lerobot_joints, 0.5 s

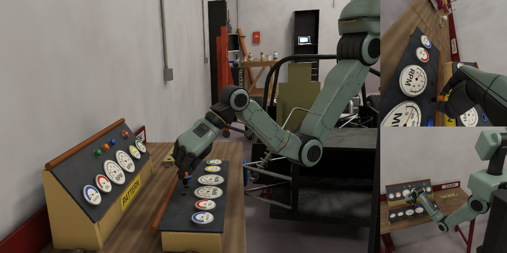R joints -28 32 102 -5 -87 -37, 692 285 102, 40 -28 -87, 60 80 2, 5, tips 20 39 149, 21 72 150, 9 54 76, -14 52 68. Torso joints 571. Base. Camera 629 1192 450, 5 -97 -23, -100 -3 -5
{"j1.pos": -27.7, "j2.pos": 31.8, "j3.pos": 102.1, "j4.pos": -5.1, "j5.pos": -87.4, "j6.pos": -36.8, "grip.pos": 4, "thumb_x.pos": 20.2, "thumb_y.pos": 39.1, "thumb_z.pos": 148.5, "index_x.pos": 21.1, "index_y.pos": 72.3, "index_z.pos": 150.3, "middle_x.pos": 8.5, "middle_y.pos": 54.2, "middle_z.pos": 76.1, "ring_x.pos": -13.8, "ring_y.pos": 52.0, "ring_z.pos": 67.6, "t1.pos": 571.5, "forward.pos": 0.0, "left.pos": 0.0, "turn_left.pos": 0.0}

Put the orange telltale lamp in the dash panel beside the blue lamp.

{"j1.pos": -27.3, "j2.pos": 30.6, "j3.pos": 102.3, "j4.pos": -4.6, "j5.pos": -86.2, "j6.pos": -36.7, "grip.pos": 0, "thumb_x.pos": 23.1, "thumb_y.pos": 56.0, "thumb_z.pos": 143.5, "index_x.pos": 23.5, "index_y.pos": 56.3, "index_z.pos": 145.1, "middle_x.pos": 8.5, "middle_y.pos": 54.2, "middle_z.pos": 75.9, "ring_x.pos": -13.8, "ring_y.pos": 52.1, "ring_z.pos": 67.7, "t1.pos": 571.5, "forward.pos": -0.1, "left.pos": 0.0, "turn_left.pos": 0.0}
